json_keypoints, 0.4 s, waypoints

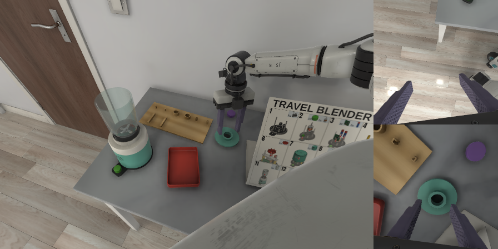R 440 -401 819, -16 6 -98, -32 -95 0, 61. L 379 300 962, 9 -5 -99, -53 -85 0, 100. Base. Head -30 49. Camera 138 -39 1358, 57 -33 -76, -50 -87 0
{"right": {"points": [460.1, -407.8, 937.3, 453.2, -362.4, 819.3, 427.4, -439.1, 819.0]}, "left": {"points": [368.4, 306.5, 1081.1, 347.6, 249.1, 961.6, 411.0, 351.1, 961.9]}, "base": [0.0, 0.0, 0.000], "head": [-0.522, 0.856]}

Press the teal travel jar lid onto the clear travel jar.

{"right": {"points": [460.6, -408.9, 935.3, 452.8, -364.5, 817.0, 427.6, -441.3, 817.4]}, "left": {"points": [371.8, 318.3, 1085.0, 341.4, 266.4, 965.0, 402.0, 370.1, 964.9]}, "base": [0.0, -0.1, 0.000]}
